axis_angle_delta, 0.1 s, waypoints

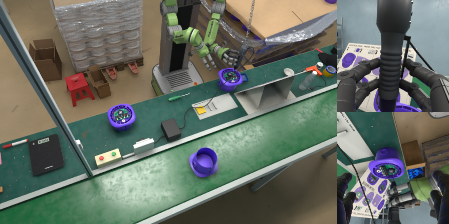R 492 -79 252, 15 58 -80, -97 24 0, 126, tips 18 -74 147, 18 74 147, -18 74 147, -18 -74 147. L 537 116 224, 92 37 16, 36 -93 5, 36, tips 19 25 151, 18 -27 149, -18 -28 146, -18 16 146. Base. Camera 1423 -847 1400, -47 27 -84, 38 92 8

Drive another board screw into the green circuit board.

right position: 0.0 0.0 -0.1; rotation: -0.22 -0.35 -0.91 0.4; thumb: 0.0 0.0 0.0; index: 0.0 0.0 0.0; middle: 0.0 0.0 0.0; ring: 0.0 0.0 0.0
left position: 0.0 0.1 -0.2; rotation: -0.90 -0.42 0.11 1.1; gripper: 2.2; thumb: 0.0 -2.2 -0.6; index: 0.0 1.7 -0.4; middle: 0.0 5.0 -2.8; ring: 0.0 -4.6 -3.3
base: 0.1 0.0 0.0
